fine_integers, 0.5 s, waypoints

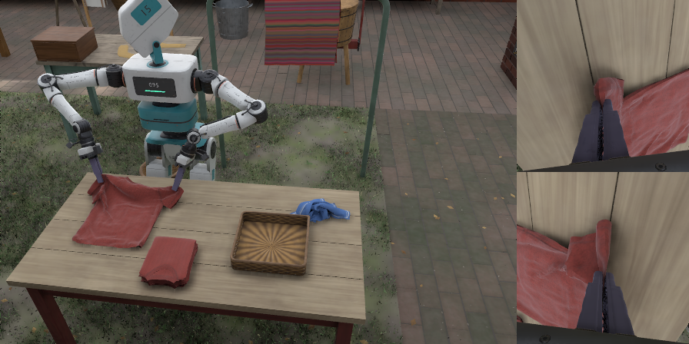R 435 -216 855, 35 31 -88, -92 -4 -38, 3. L 434 153 854, 37 -33 -87, 92 4 38, 3. Base. Camera 1881 855 2106, -78 -17 -60, -19 98 -3
43463,-21576,85466,-19709,17722,-737,301,43366,15266,85401,18799,18310,520,273,0,0,0

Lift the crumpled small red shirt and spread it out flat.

40123,-21761,83150,-19936,18101,-259,500,40061,15211,83123,18945,18649,-16,463,-14,1,0
